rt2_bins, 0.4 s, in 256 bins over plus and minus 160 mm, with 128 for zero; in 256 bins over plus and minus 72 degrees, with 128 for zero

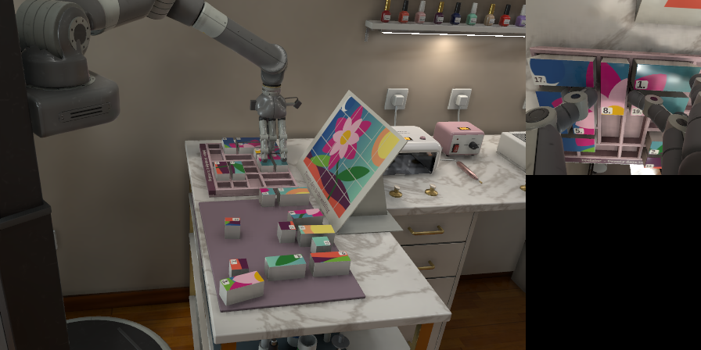R 728 -9 71, 1 0 -100, -56 -83 -1, 40, tips 0 -34 175, 30 105 172, 0 30 178, -30 100 174. Base. Camera -403 -1050 717, 66 61 -44, 70 -71 6

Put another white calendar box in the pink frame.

0 128 128 131 128 128 128 181 128 129 128 128 128 128 128 130 128 128 128 128 128 128 128
